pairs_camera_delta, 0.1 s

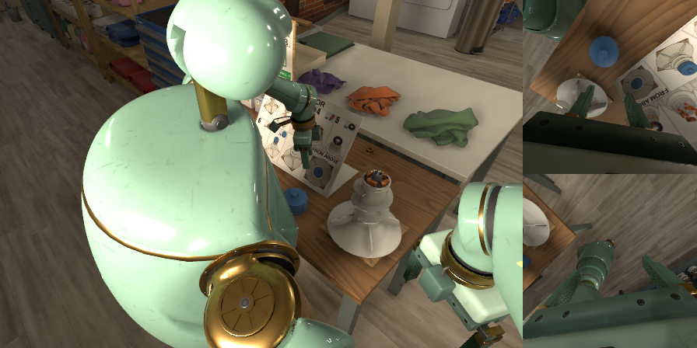R 256 199 474, 5 73 68, 25 65 -71, 110. L 143 -48 996, 19 74 65, 23 -67 70, 54. Base. Camera 850, -5 -73 -68

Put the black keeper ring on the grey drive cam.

R: position x=+0 y=+0 z=+0 rotation rx=-0.1 ry=+0.0 rz=+0.0 | L: position x=-50 y=-7 z=+42 rotation rx=-0.3 ry=-9.5 rz=-6.7 | base forward=+0 left=+0 turn_left=+0.0
